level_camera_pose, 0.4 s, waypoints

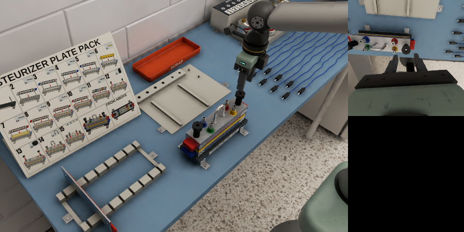R 243 661 762, 0 100 0, 60 0 80, 44. Base. Camera 1724, 3 73 68, 100 -4 0
R561665440500600500560500580044 B500500500

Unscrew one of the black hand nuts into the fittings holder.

R560679441500600500541500591044
